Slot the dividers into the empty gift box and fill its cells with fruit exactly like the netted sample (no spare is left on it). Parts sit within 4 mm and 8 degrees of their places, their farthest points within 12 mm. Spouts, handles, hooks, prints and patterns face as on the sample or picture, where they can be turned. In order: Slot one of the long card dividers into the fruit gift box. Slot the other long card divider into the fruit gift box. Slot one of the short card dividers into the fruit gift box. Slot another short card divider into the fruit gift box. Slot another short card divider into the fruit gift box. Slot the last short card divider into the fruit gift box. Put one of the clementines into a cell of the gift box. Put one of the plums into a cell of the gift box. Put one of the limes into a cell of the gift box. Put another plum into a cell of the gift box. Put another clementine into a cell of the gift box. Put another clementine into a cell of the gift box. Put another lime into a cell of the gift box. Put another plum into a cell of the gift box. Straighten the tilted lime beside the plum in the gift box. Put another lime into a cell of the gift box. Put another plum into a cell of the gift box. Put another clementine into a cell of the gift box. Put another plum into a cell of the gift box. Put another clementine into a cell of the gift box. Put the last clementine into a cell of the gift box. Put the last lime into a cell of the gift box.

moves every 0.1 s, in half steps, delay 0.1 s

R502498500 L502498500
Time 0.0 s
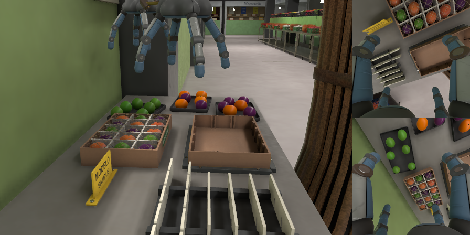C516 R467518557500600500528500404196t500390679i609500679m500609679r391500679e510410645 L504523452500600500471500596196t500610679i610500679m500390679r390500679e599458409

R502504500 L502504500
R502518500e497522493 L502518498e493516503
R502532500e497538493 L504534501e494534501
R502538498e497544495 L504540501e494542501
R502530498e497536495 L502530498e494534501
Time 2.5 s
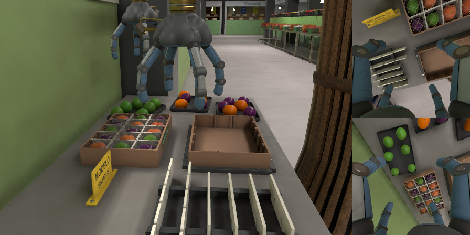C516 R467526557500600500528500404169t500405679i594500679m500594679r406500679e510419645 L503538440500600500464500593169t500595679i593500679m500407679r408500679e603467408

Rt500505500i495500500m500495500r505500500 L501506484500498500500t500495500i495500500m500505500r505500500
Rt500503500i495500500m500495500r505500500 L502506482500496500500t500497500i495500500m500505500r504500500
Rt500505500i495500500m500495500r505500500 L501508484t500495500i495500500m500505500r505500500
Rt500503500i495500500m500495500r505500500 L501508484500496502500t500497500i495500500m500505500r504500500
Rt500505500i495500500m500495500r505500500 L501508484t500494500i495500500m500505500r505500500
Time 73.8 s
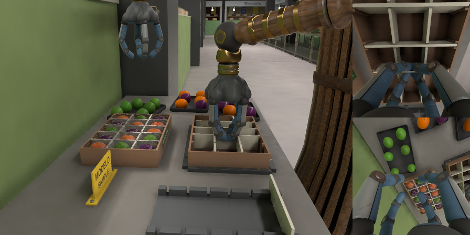C516 R467526557500600500528500404056t500462679i538500679m500538679r462500679e510419645 L536578479501600499578500563008t500514678i512501679m499486678r487499678e609475414

Lt500501500m500499500r499500500
Lt500502500i502499500m501498500r498501500
Lt500502500i502499500m501498500r498501500
Lt500504500i504499500m501496500r497501500
Li504499500m501496500r497501500
hold
Li503500500m500499500r497500500
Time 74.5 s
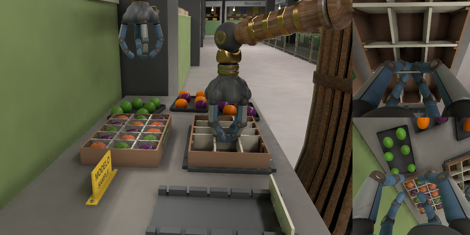C516 R467526557500600500528500404056t500462679i538500679m500538679r462500679e510419645 L536579479501600499578500563017t500519678i516501678m499482678r483499678e609475414

Lr498500500
L502498500
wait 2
L502498500
L502496500
L502492500
L502488498t500500501m500499501
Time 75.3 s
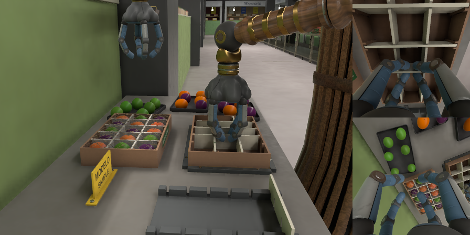C516 R467526557500600500528500404056t500462679i538500679m500538679r462500679e510419645 L536578479501600499578500563019t500519678i519501678m499481678r481500678e609475414

L502484498t500501501i501499501
L502478498
L502472500
L502466498
L504462493500498500500e497486485
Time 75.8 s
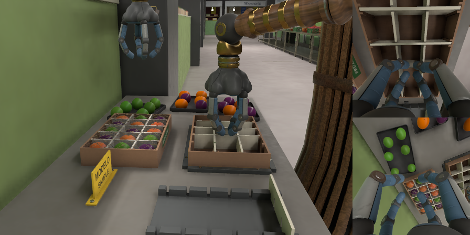C516 R467526557500600500528500404056t500462679i538500679m500538679r462500679e510419645 L536573479501600499578500563021t500520679i520500679m499480679r481500678e609474412

L508462469500486500500e515486478
L513466445500472500500t500501500i501500499m501499500r498500500e536490473
L516478432500466500500
L517492426500464500500i501500500
L517498426500462500500
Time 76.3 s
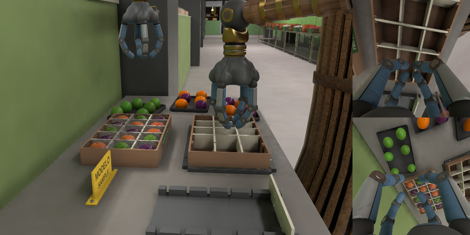C516 R467526557500600500528500404056t500462679i538500679m500538679r462500679e510419645 L538565467501600499563500578022t500521679i521500678m500479679r479500678e617472406

L517498426500462500500t500501500m500499500
L517498426500464500500e547498487
L517498428500464500500e545496489
L517498428498462502500e544498495
L517498426498462500500t500501500i501500500m500499500r499500500e541500498
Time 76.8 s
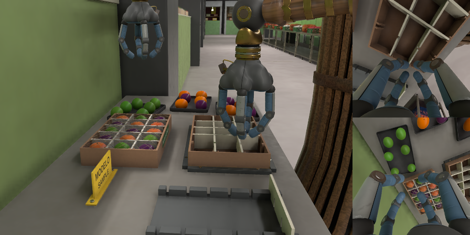C516 R467526557500600500528500404056t500462679i538500679m500538679r462500679e510419645 L542564447500600500532500595024t500522679i521500679m500479679r479500678e633472402

L517500426500464500500e539502500
L517500426500464500500e536504501
L519498426500462500500e534504503
L518496428500462500500t500501500i501500500m500499500r499500500e530502502
L517498428498464500500
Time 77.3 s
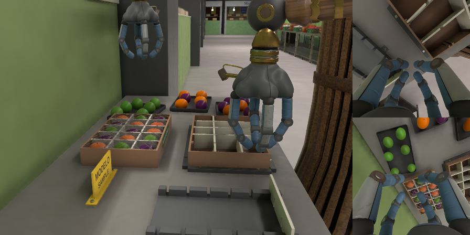C516 R467526557500600500528500404056t500462679i538500679m500538679r462500679e510419645 L547564426500600500497500600025t500523679i522500679m500478679r478500678e645472402

L515498427498464500500
L517498428500464502500
L517498426498464502500t500501500i501500500m500499500r499500500e520502504
L517498426498464500500e512500502
L517498428500462500500e507502504
